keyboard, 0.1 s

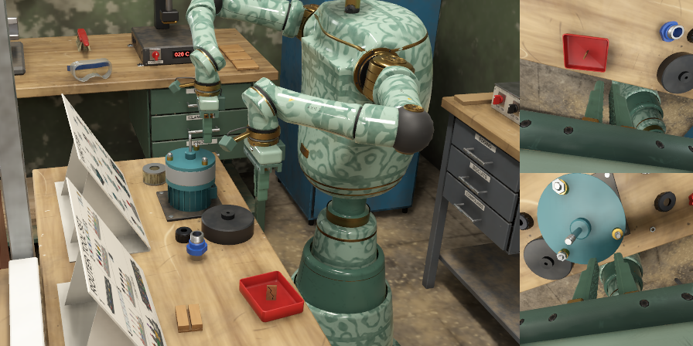R -110 791 1796, 0 100 0, -16 0 99, 23. L 29 738 1388, 0 100 0, -32 0 95, 10. Base. Camera 979, 2 45 90, 100 -4 0

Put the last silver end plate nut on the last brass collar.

R> d1 f9 w21 q5
